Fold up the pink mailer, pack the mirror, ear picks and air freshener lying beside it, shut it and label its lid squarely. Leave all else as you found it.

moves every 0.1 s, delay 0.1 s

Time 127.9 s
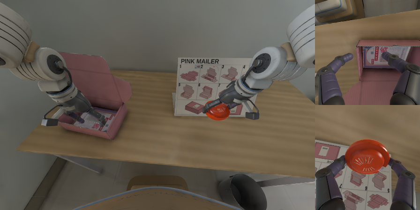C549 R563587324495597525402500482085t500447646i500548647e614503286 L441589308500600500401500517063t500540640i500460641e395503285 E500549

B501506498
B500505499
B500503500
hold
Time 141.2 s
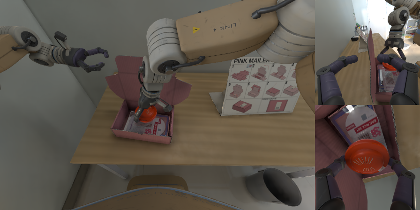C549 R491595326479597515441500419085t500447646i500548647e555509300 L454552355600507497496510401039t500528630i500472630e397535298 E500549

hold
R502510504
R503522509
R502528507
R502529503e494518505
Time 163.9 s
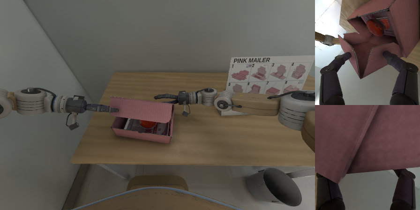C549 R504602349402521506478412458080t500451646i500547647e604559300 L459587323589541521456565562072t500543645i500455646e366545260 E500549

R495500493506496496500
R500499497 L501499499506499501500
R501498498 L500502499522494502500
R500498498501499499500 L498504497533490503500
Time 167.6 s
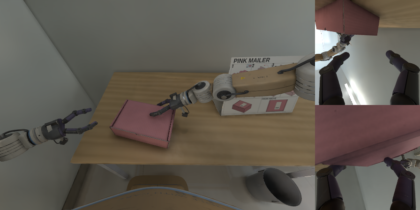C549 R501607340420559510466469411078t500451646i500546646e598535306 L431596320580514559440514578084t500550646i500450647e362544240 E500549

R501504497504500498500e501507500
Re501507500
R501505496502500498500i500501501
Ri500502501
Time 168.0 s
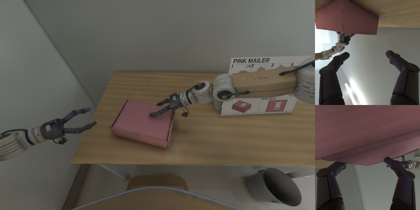C549 R501607340420559512466471411079t500451646i500547646e599536306 L431596320580514559440514578084t500550646i500450647e361545240 E500549

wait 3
Ri500503501
L501499500
Ri500504501
Ri500504500
L502498499
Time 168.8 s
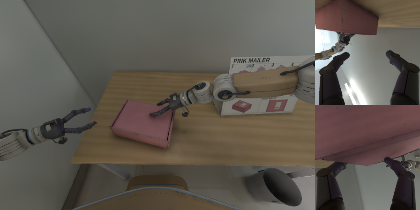C549 R501607340420559512466472410079t500451646i500547647e599537305 L431596321580514559439514578084t500550646i500450647e361545240 E500549

hold
Rt500498500i500505501 L501498500
R501498498t500490500i500514500 L505491511491497507500
R501489500i500515500 L511480525480494516500
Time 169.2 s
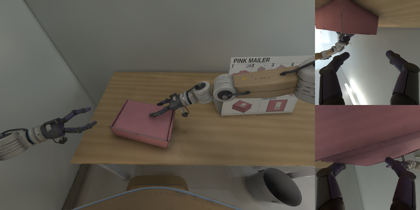C549 R501607340421560512466472410084t500450646i500551647e599537305 L431596321579516559439515578084t500550646i500450647e362545240 E500549

R503478498505499499500i500509499 L514478526474492523500
R507473489510497499500i500500499 L513484521473491525500
R510473480515494499500i500496500 L512490512473491525500e512500564
R512474471521492498500 L513494501471491526500e525489584
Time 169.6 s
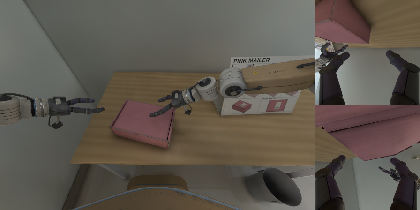C549 R504597335421559516470485406102t500442646i500560646e605529303 L437589332557565551423520561084t500551646i500450647e363542253 E500549

R513478463525491498500 L514496486469491528500e539470588
R510484457527489498500e524500486 L514497469469490528500e550452577
R505489454528489498500e520513490 L512497457470490528500e556437558
R500496453528489498500e513522495 L508499449472491526500e556437538
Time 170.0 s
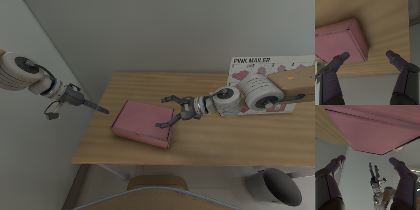C549 R507591321420554526482520404100t500442646i500558646e613526297 L441589323525594525411512544084t500551646i500450647e376531278 E500549

R497502457525490498500e508530498 L503500453477492521500e547454523
R497507468519492499500e506536498 L500500473486496511500e525479511
R496509475516494500500e510550492 L499501489
R498513485511496499500e512556484
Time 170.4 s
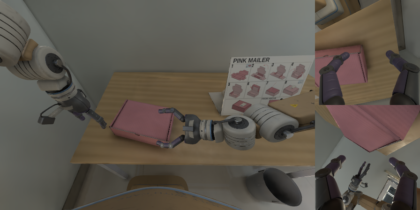C549 R506593304417545533496554416100t500442646i500558646e618544295 L442589309500600501406500534084t500551646i500450647e393511289 E500549

R501520496e510543484
R502524503502499500500e504527489
R502526505e501520492
R501519503
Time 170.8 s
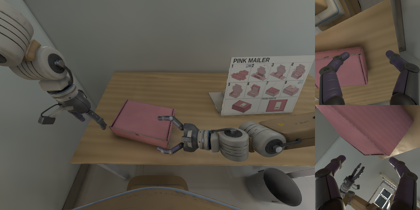C549 R507603304417544533498558418100t500442646i500558646e621559289 L442589308500600500406500534084t500551646i500450647e393511289 E500549

R501508501
hold
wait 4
R499498499 L499499498
hold
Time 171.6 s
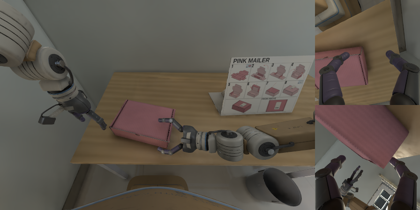C549 R507606305417544533498558418100t500442646i500558646e621561289 L442589308500600500406500534084t500551646i500450647e393511289 E500549

hold
hold
R502499505
R503499512
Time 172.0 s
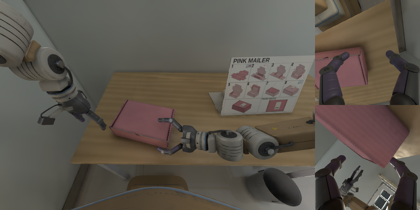C549 R507605305417544533498558418100t500442646i500558646e621560289 L441589308500600500406500534084t500551646i500450647e393511289 E500549

R505499519
R506499522500499500500
R507499525500498500500
R507499527500497500500i500497501
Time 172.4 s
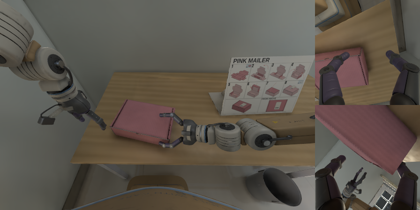C549 R509605314416544532499558418102t500442646i500560646e622555290 L441589308500600500406500534084t500551646i500450647e393511289 E500549

R506498526500497500500
R506498526500498500500i500496501
R506499525500498500500e495492506
R506499526501498500500e494492507
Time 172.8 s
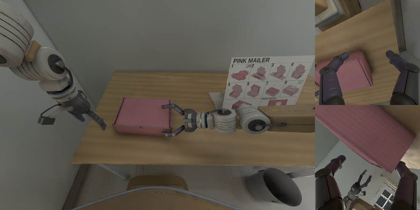C549 R512605325415544529502557418101t500442646i500559647e621552291 L441589308500600500406500534084t500551646i500450647e393511289 E500549

R506499527501497500500i500496500
R506498526500497500500
R506498526500498500500
R506499525501498499500
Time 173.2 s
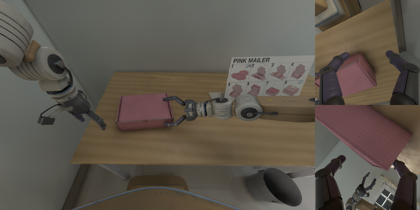C549 R514605336414543525505557418099t500442646i500557647e619550293 L441589308500600500406500534084t500551646i500450647e393511289 E500549

R505499525501498500500
R507497522501498500500
R512491504504499499500
R519484485509501497500
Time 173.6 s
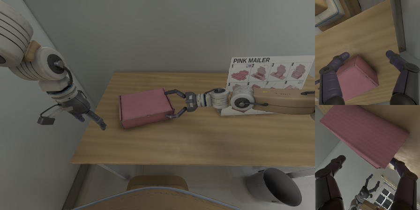C549 R516605347413543522508558419099t500442646i500557646e616549296 L441589308500600500406500534084t500551646i500450647e393511289 E500549

R528480473518503495500i500500501
R535479470528504493500i500502500
R537479470532504492500
R536480472532504492500
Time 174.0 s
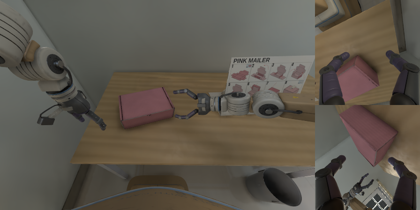C549 R529597338417542538510577437098t500442646i500556647e630545283 L441589308500600500406500534084t500551646i500450647e393511289 E500549

R537481472533505492500
R535482474531504493500
R521489484519502496500
R506496494
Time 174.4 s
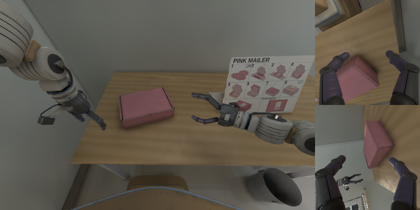C549 R545589327425527560518596479100t500441646i500557647e643547260 L441589308500600500406500534084t500551646i500450647e393511289 E500549

R499499499501500500500
hold
hold
hold
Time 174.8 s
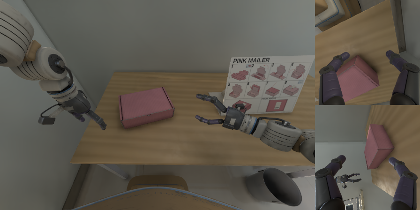C549 R547588326426525562519597484100t500441646i500557647e644547257 L441589308500600500406500534084t500551646i500450647e393511289 E500549

hold
Lt500502500i500498500
Lt500507501i500493501
Lt500516501i500484501
Lt500517501i500480500
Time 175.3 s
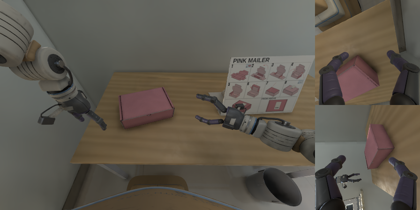C549 R547588326425525562519597484100t500441646i500557647e643547258 L441589308500600500406500534099t500558647i500443648e393511289 E500549

Lt500514500i500483499
Lt500509499
hold
hold
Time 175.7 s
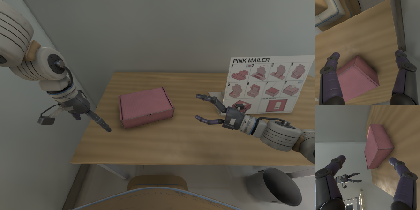C549 R547588326425525562519597484100t500441646i500557647e643547258 L441589308500600500406500534126t500573647i500426647e393511289 E500549

hold
Ri500501500
Rt500495501i500505501
Rt500489501i500511501
Rt500486500i500514500
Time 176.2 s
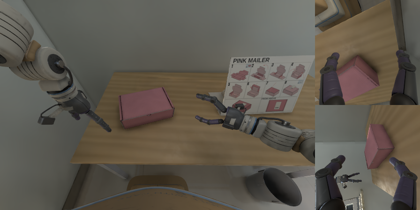C549 R547588326425525562519597484111t500436647i500563647e643547258 L441589308500600500406500534126t500574646i500426647e393511289 E500549

Rt500489499i500511499
hold
hold
hold
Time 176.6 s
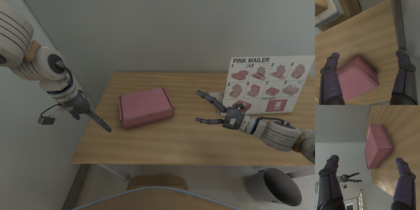C549 R547588326425525562519597484126t500425646i500574646e643547258 L441589308500600500406500534126t500574646i500426647e393511289 E500549

hold
B500498500
B500490500
B501480500
B502470500
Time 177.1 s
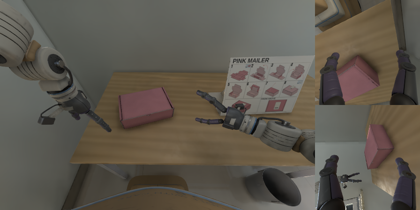C549 R547588326426525562519597484126t500425646i500574646e646547258 L442589308501600500406501534126t500574646i500426647e395511290 E500549

B502460499
B502452499
B502445500
B502439500
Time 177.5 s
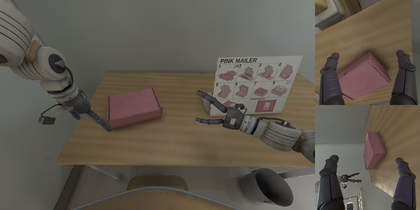C549 R547588326426525562519597484126t500425646i500574646e647547258 L442589308500600500406500534126t500574646i500426647e396511290 E500549

B503435499
B503434499
B503434499
B503434499
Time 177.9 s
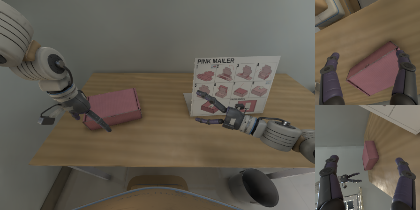C549 R547588326426525562519597484126t500425646i500574646e643547258 L441589308500600500406500534126t500574646i500426647e393511289 E500549

B502440500
B502445500
B502451499
B502459499
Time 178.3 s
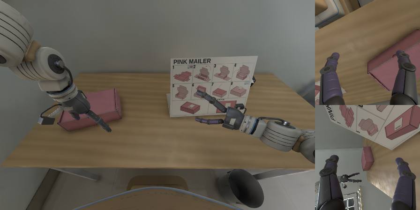C549 R546588326425524562519597484126t500425646i500574646e643547258 L441589308500600500406500534126t500574646i500426647e392511289 E500549

B501468500
B501479500
B501489500
hold
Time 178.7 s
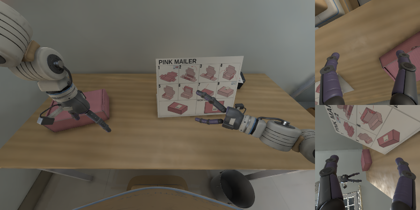C549 R546588326425524562519597484126t500425646i500574646e643547258 L441589308500600500406500534126t500574646i500426647e391511289 E500549

hold
hold
hold
B500499500
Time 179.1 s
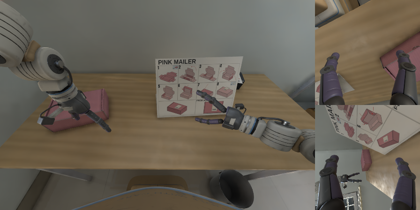C549 R547588326425525562519597484126t500425646i500574646e644547258 L441589308500600500406500534126t500574646i500426647e393511289 E500549

L499499499 B499492502
R499498499 B496480504
B494467507
B493457509
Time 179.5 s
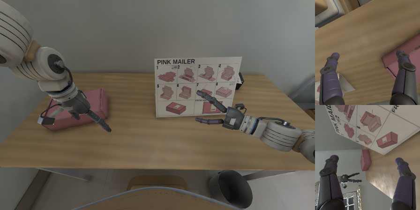C549 R547588326426525562519597484126t500425646i500574646e645547257 L442590308501600500406501534126t500574646i500426647e394511289 E500549

B492449510
B491446511
B491447511
B492451510
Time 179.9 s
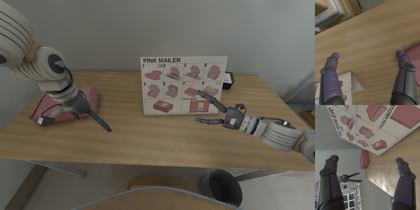C549 R547588326426525562519597484126t500425646i500574646e643547258 L441589308500600500406500534126t500574646i500426647e392511289 E500549

B493458508
B494467507
B496480504
hold
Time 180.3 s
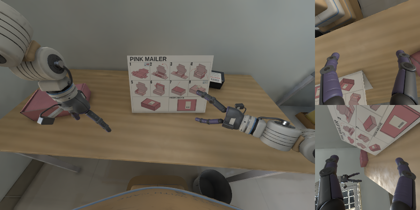C549 R546588326425524562518597484126t500425646i500574646e642547258 L441589308500600500406500534126t500574646i500426647e391511289 E500549

hold
hold
hold
hold
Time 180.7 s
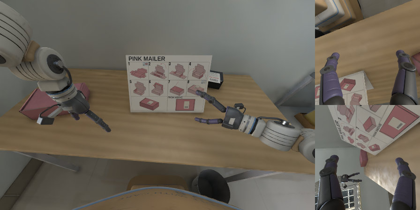C549 R546588326425525562519597484126t500425646i500574646e644547258 L441589308500600500406500534126t500574646i500426647e393511289 E500549

hold
hold
R509501505501506500500t500503500i500497500 Lt500498500i500503500
R520504510501513501500t500512500i500488500 Lt500488500i500512500
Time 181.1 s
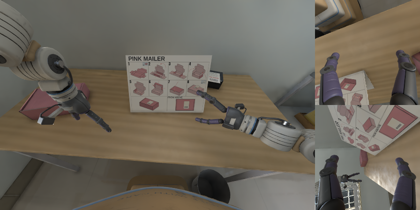C549 R547588326425525562519597484126t500425646i500574646e643547258 L441589308500600500406500534126t500574646i500426647e393511289 E500549

R524505511501515502500i500488500
R524504512502515502500t500510500i500489500 Lt500490499i500510499
R525504513502516501500t500507500i500489500 Lt500493499i500510499
R524505512502516501500t500506500i500489500 Lt500494500i500511500
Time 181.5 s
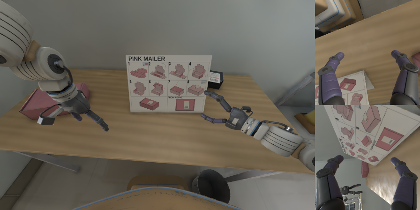C549 R558590333441521578512598482105t500438647i500560647e644550256 L441589308500600500406500534105t500561646i500439647e393511289 E500549

R523505512502516501500t500506500i500489500 Lt500494500i500512500
R523505512502516501500t500506500i500489500 Lt500494500i500512500
R523504513502515501500t500507500i500488500 Lt500493500i500512500
R523504514502515502500t500508500i500488500 Lt500493500i500512500
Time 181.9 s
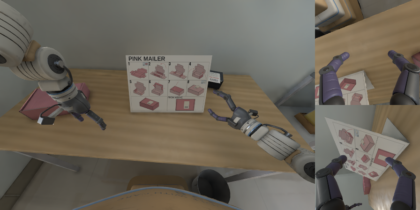C549 R569593339461519590507598483084t500446647i500546647e642555258 L441589308500600500406500534083t500553646i500453647e393511289 E500549

R520505517502515502500t500508499i500488500 Lt500492500i500512500
R518505519501514501500t500508500i500488500e489513519 Lt500492500i500512500
R515505521501512501500t500508500i500495500 Lt500492500i500512500
R512505522502510501500t500508500i500495500 Lt500492500i500512500
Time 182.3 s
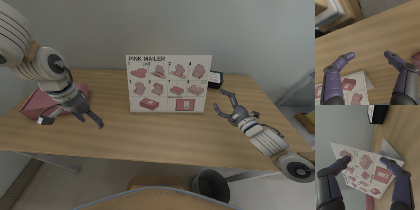C549 R579596348480516597501599484060t500456646i500533647e638560265 L441589308500600500406500534060t500544646i500467647e393511289 E500549

R509506522501509500500t500511500i500496500 Lt500489500i500505500
R506505523500508500500t500512500 Lt500488500i500505500
R504505525501507500500t500505499i500490498 Lt500488500
R504505526501506500500t500504500i500499500 Lt500498499i500505499
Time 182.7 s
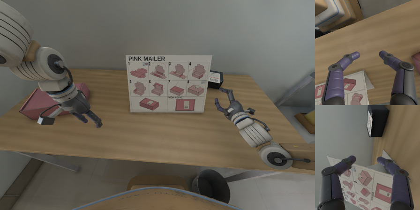C549 R583599358492514599498599485043t500469646i500528647e633565272 L441589308500600500406500534039t500531646i500476647e393511289 E500549

R503506524500505501500t500502500 Lt500493498i500515496
R503505523500504501500e489501516 Lt500496499i500505499
R504505522500504500500 Lt500488497i500513495
R505504521 Lt500500501i500496501
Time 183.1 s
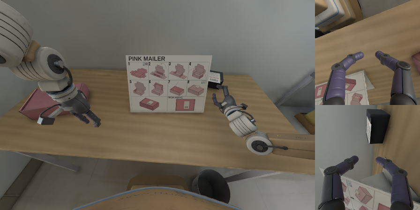C549 R584602368498513599496599487039t500471646i500527647e629566276 L441589308500600500406500534023t500524645i500485644e393511289 E500549

R505504520500501500500 Lt500501502i500491503
R506504519500501500500
R506504518
R506504517 Li500498500
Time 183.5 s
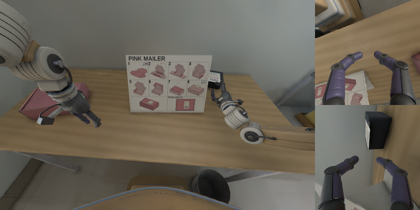C549 R587604378501513599495599487040t500472646i500528647e626566280 L441589308500600500406500534027t500523646i500480646e393511289 E500549

R505504517
R506503516
R504501510
hold
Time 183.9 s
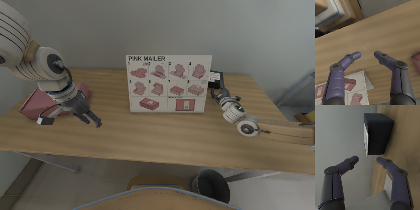C549 R590607387501513599495599487040t500472646i500528647e623567283 L441589308500600500406500534029t500523646i500478647e393511289 E500549

hold
hold
R502500507500501500500t500505500i500494500
R504501516
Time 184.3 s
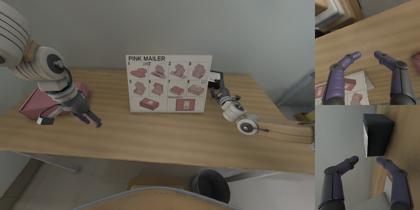C549 R591607388501513599495599487038t500473646i500527647e622567284 L441589308500600500406500534029t500523646i500478647e393511289 E500549

R505501518500501500500t500505500
R505500516t500505500i500494500
R504499513t500505500i500494500
R503498509t500505500i500494500
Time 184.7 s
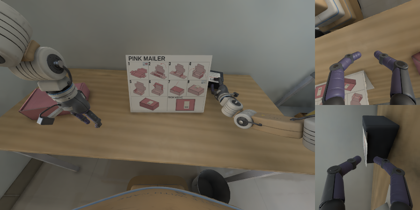C549 R593608395502513599495599487025t500479646i500520647e619568286 L441589308500600500406500534029t500523646i500478647e393511289 E500549

R502498504t500505500i500494500
Rt500505500i500494500
Rt500505500i500494500
Rt500505500i500494500
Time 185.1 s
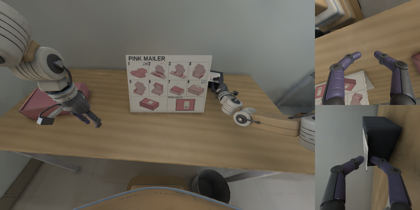C549 R593608397502513599495599487012t500485646i500513647e618568287 L441589308500600500406500534029t500523646i500478647e393511289 E500549

Rt500505500i500494500
R499498499t500505500i500494500
Rt500505500i500495500
Rt500501499i500498499
